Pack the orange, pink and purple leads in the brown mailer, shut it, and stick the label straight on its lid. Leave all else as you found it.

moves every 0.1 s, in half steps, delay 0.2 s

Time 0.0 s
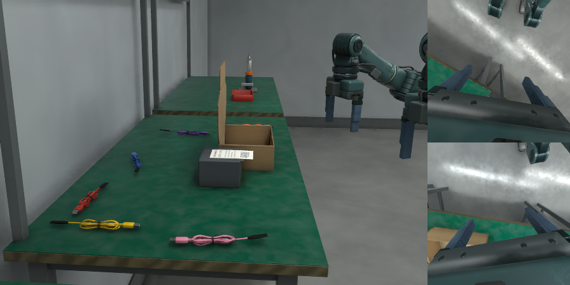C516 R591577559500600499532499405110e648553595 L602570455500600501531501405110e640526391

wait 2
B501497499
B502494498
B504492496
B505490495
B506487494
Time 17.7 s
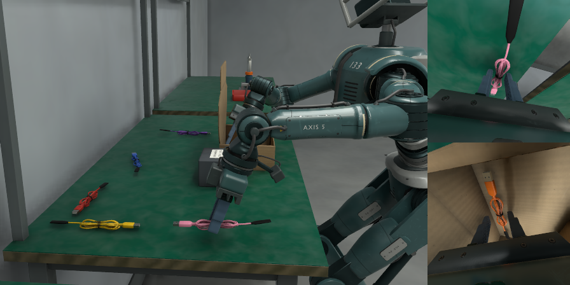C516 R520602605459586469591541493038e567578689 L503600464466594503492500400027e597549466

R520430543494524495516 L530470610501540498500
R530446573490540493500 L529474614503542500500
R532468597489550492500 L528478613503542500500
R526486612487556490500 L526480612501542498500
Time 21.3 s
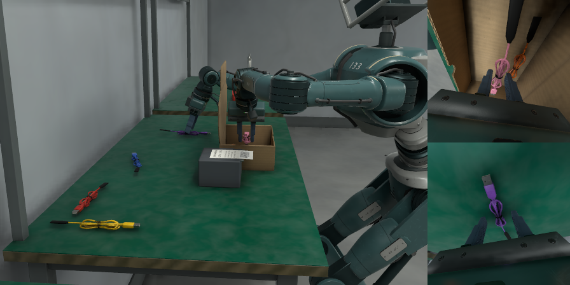C516 R480609669466594506484500401054e567575692 L529600605504594534401500510027e546546514

L500526500
L500514500
hold
R500492500 L500500500
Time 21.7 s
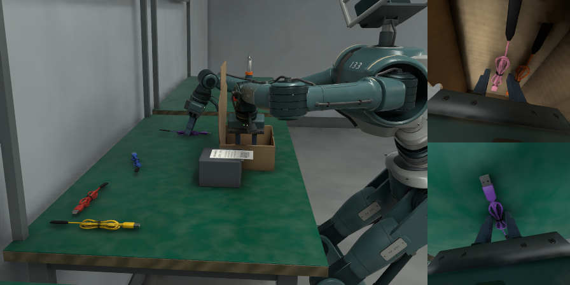C516 R479610669466594506484500401027e567575691 L529608605504594534401500510038e545550514

R500482500
R510470503500496500500 L500488500
R527460508498490499500 L500474500
R550458513498482499500 L500454500
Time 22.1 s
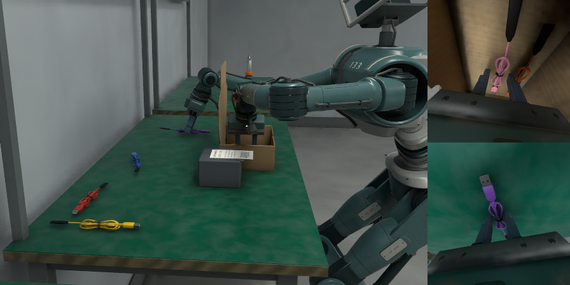C516 R479608669466594506484500401027e566575691 L529608605504594534401500510038e545550514

R574462518497472498500e548500566 L500434500
R594468518498464496500e561498576 L501422488
R605470516496458495500 L503422470
R611472508496456495500 L504434441
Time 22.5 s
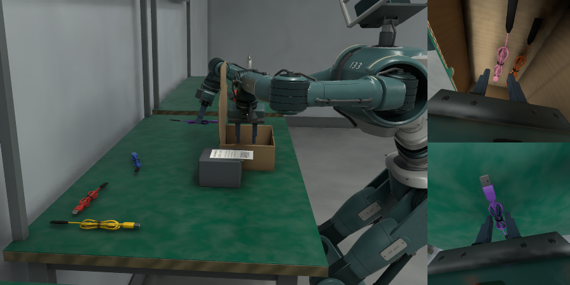C516 R491599672466594499500499400027e572574700 L529597605503594534401500510038e546546514

R613472500496456495500 L506450412e540482423
R615474486496456495500 L507464390e555488406
R612474474496456495500 L504474381e564500405
R607476460496456495500 L501480378e569508412
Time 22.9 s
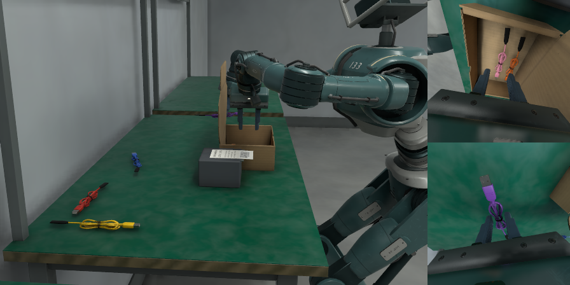C516 R514593674470595488530497405027e587574715 L530584591503594534401500510038e551540503

R601478446495456496500 L501484378e573508420
R588480429495458496500 L501484378e576506429
R576482415496458495500e484492495 L500482377
R560486400496456495500e459492482 L500482383
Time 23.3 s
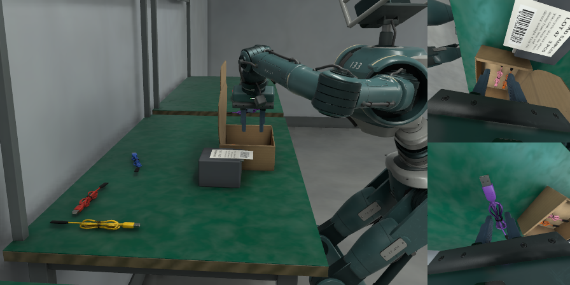C516 R536588665477595477558495419027e598572721 L530580565503594534401499510038e565541485

R543490390495456496500e438498463 L501482396501500498500
R524494385495456496500e423494452 L500486420
R508494383495456496500e414494438 L500490450
R495496384495458496500 L501494476
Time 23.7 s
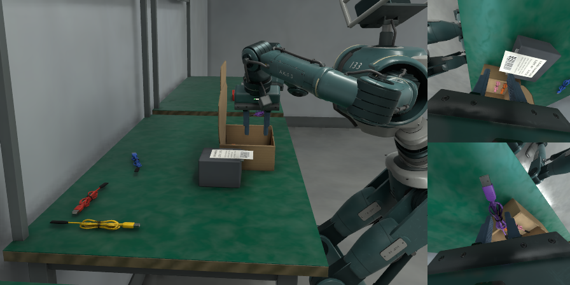C516 R548585641489595469582491444027e586570715 L530576540504594535401500510038e582543472

R482500387495458496500
R473500392497458498500e429482422
R468500399497460498500e437474420
R471500418497468500500e453482430
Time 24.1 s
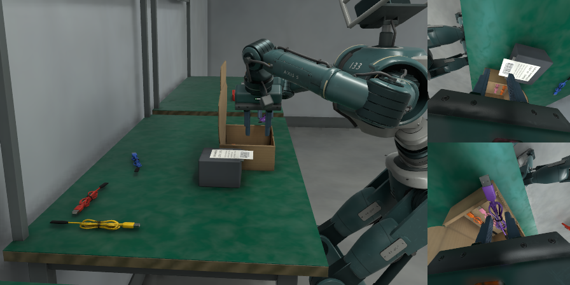C516 R546585620501594465594487469027e572571702 L531575537504594535401500510038e584543471

R477502440497478500500
R484500468497488500500 L500500500
R492502487
hold
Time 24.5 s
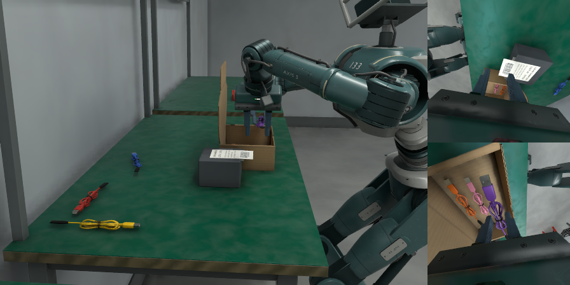C516 R541585604509593465598486489027e562567687 L531575537504594535401500510038e584543471

hold
hold
R502508501
R502520501500498500500
R503540500
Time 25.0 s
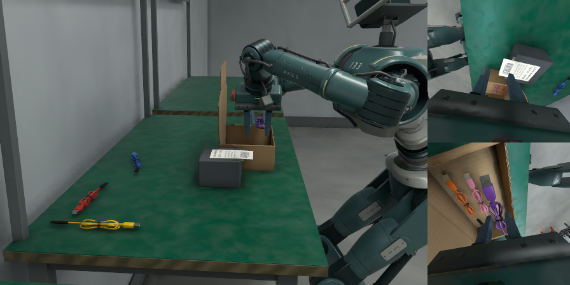C516 R540586604509593465599486490027e561567686 L531575537504594535401500510038e584543471

R503556500500498500500
R502568501
R500574503
R499566502
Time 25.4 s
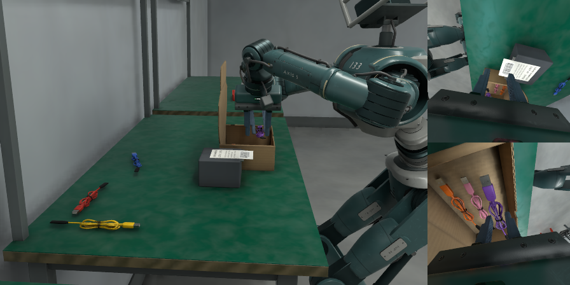C516 R541597603510593465599486492027e563573687 L531575537504594535401500510038e584543471

R500554500
R500536500502498501500
R500520500502498501511
R500508500500500500500
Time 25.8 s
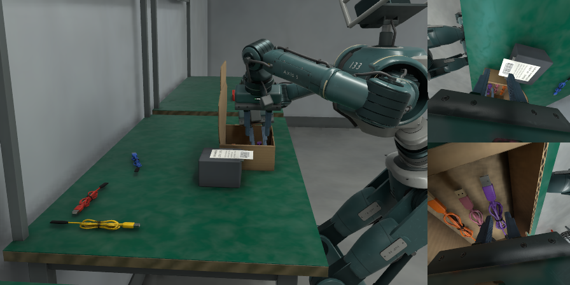C516 R541607604510593465599486492027e566578688 L531575537504594535401500510038e584543471

hold
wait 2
R500498500
R500494500
R500478500
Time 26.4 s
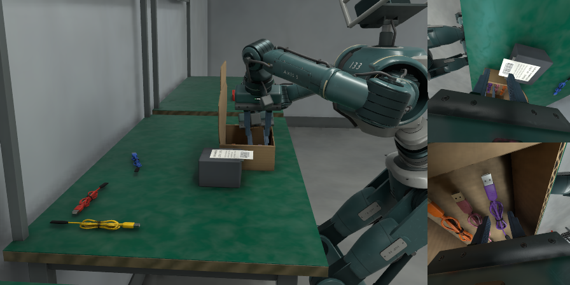C516 R541609603510593465599486492038e566579688 L531575537504594535401500510038e584543471

R500460500
R501438498
R504420498
R511408498
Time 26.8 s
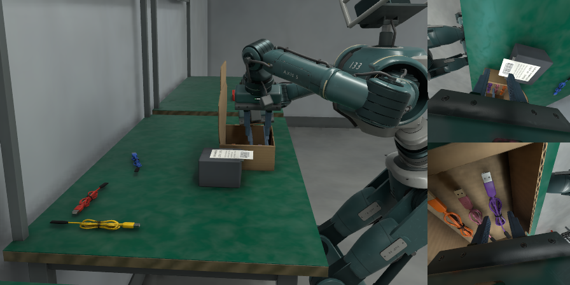C516 R541605604510593465599486492038e565577688 L531575537504594535401500510038e584543471

R520410497
R522430497
R520452497
R513476500
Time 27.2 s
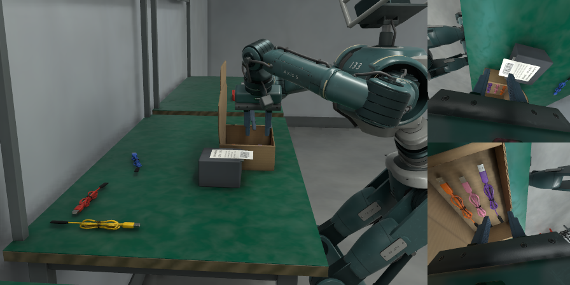C516 R543587603510593465599487492038e561569686 L531575537504594535401500510038e584543471

hold
hold
hold
hold
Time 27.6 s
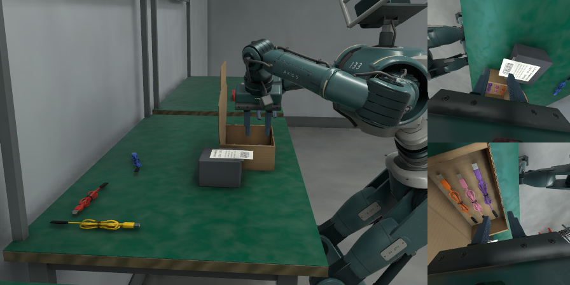C516 R546581603510593465599486492038e560565685 L531575537504594535401500510038e584543471

hold
R500490500e500484503 L500490500e500490500
R500474500e500468503 L500474500e500474500
R500458500e499456502 L500458500e499460502
R500452500e498456499 L500452500e496460502
R500452500e498456499 L500450500e497458500
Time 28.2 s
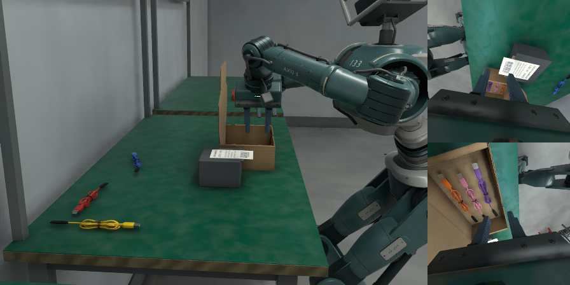C516 R546577603510593465599486492038e560560686 L531571537504594535401500510038e584538471

R501458498e500460500 L500460500e500458500
R500476500e503470502 L500476500e501464498
hold
hold
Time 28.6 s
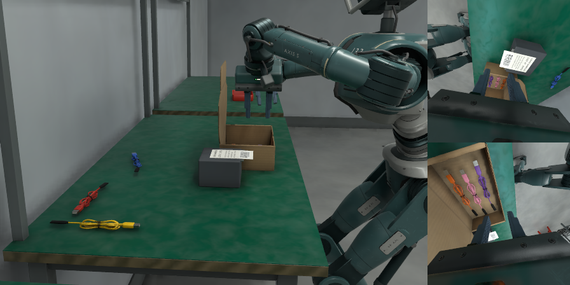C516 R546567603510593465599486492038e560551686 L531562537504594535401500510038e584530471

hold
hold
hold
B496500500
